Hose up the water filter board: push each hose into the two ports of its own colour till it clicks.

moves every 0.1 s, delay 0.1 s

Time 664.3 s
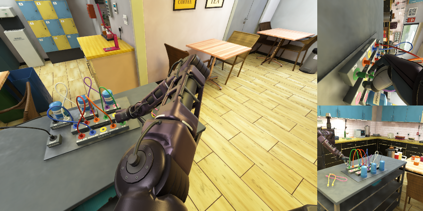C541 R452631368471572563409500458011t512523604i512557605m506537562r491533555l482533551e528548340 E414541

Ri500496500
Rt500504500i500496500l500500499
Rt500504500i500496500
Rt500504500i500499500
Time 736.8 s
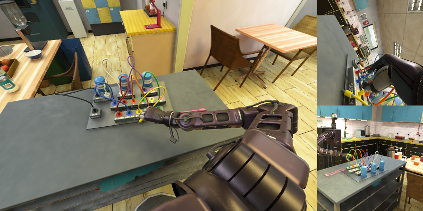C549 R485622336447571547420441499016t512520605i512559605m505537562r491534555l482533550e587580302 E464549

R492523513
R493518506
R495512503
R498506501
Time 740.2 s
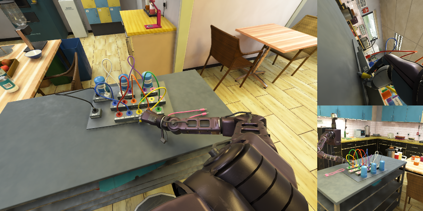C549 R481640346457574552418443512003t512528605i513551606m505537563r492534556l482533550e577594304 E464549

Rt502519493r500500497
R499499499t502520492m500500497l501500498
R500496498m500500497r500500498
R502492497r500500498l500500498
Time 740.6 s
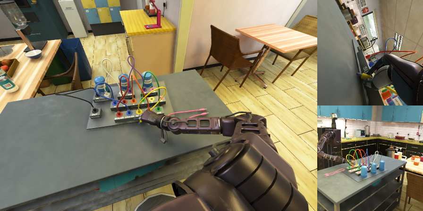C549 R481640346457574552418443512002t512528604i513549606m505537558r492534552l483533547e578593304 E464549

R504487496m500500497r500500498l500500498
R504485495
R502490496m500500497r500500498l500500498
hold
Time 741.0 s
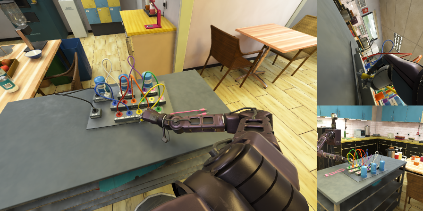C549 R482635344456574552418443512002t512528604i513549606m505537556r492534551l482533546e580589305 E464549

hold
Rm500501498r500501498l500501499
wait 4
Rr500501499l500501499
hold
hold
Rt504525489i505474487r499501500
Rt504527488i505473486
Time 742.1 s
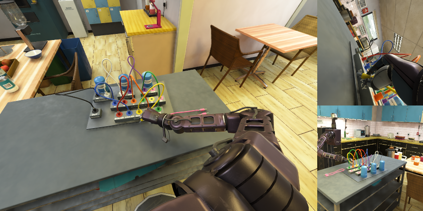C549 R483635344456574552418443512003t512528604i513549606m506538553r492535547l482535543e580589305 E464549

hold
R500499499t504527487
R502493497502498498500
R504486496504496495500
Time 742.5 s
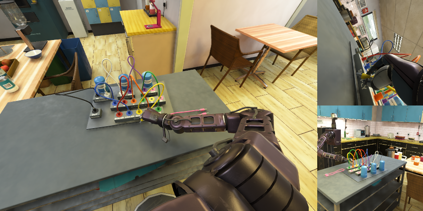C549 R483635344457574552418443512002t512528604i514549606m506538553r491536547l482535543e580589305 E464549

R507478495504492492500
R512473496503489490500
R518474500501487489500
R522479504500485489500
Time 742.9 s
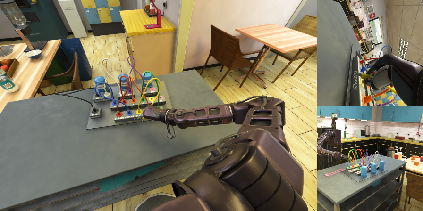C549 R486627343459576551412452500002t512529604i514549606m506538553r491536547l482535543e584576308 E464549

R527483510501484490500
R532487516502483492500
R535491519504483494500
R534493521506484496500
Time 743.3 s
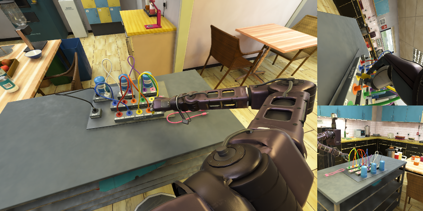C549 R498620346460581543409466479002t512529604i514549606m506538553r491536547l482535543e589561307 E464549

R534496524509486498500
R532498526511488500500
R525501530513489501500t506526488
R516503533515491501500
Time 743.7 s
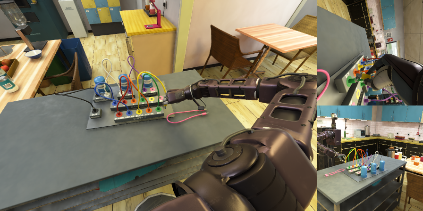C549 R513617356453577544414472456002t511529604i514549606m506538553r491536547l482535543e590557306 E464549

R503505534516493501500
R492506533516494501500e483532512
R479508529514494501500
R470510522512495500500
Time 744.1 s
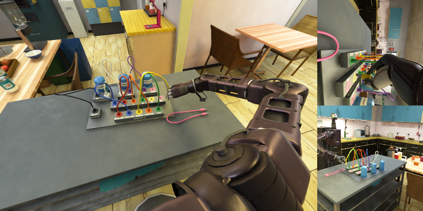C549 R515619371446565554421483441002t512529604i514549606m506538553r491536547l482535543e585567310 E464549

R463509516513496497500
R462509510514497495500
R467508505509496497500
R474507502504495499500t507527487i505472485
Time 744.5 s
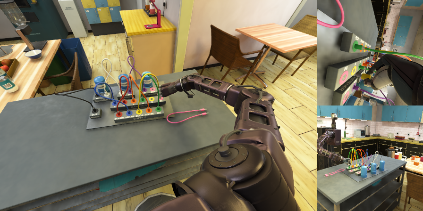C549 R502623379444556561425497434002t512529604i514549606m506538553r491536547l482535543e575577315 E464549

R481506501501496499500
R488504500500497500500
R494501499
R498500499500500500500
